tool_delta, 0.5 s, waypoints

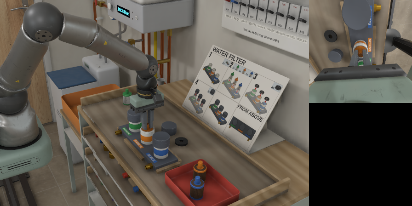R -26 651 1060, 0 100 0, -86 0 -50, 13. Camera 752, 0 47 88, 100 0 0

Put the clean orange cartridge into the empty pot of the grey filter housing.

R500500499500500500519
